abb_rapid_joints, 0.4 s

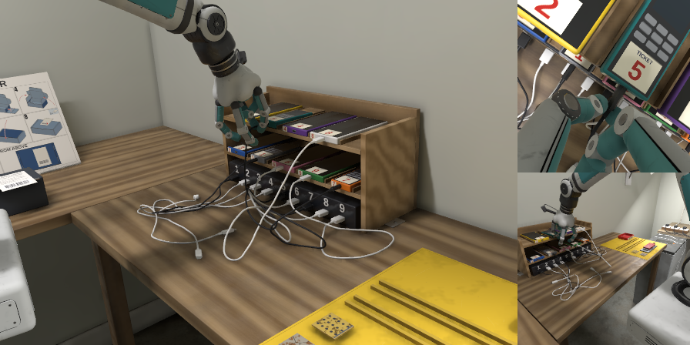R joints -13 17 99 0 38 111, 677 147 177, 44 10 -89, -9 -98 -16, 28, tips 0 -7 145, -20 7 93, 3 10 147, -29 39 146, -46 -15 147. Torso joints 549. Base. Camera 165 -794 459, 45 83 -34, 86 -50 -7
MoveAbsJ [-13.4,16.7,98.8,-0.4,37.8,111.3], vmax, fine, tool0;
g_MoveTo 28.4;
Set_thumb [0.0,-7.5,145.4];
Set_index [-20.2,6.6,92.9];
Set_middle [2.9,9.8,147.0];
Set_ring [-28.8,39.4,146.5];
Set_little [-46.4,-15.2,146.9];
Set_torso [548.5];
Set_base [0.0,0.0,0.0];

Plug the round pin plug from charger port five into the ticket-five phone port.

MoveAbsJ [-13.7,16.1,99.6,-1.4,37.3,112.1], vmax, fine, tool0;
g_MoveTo 23.0;
Set_thumb [0.0,-2.1,144.0];
Set_index [-20.1,6.6,93.2];
Set_middle [7.0,3.3,145.3];
Set_ring [-28.8,39.5,146.4];
Set_little [-46.5,-15.0,147.0];
Set_base [0.1,0.0,0.0];
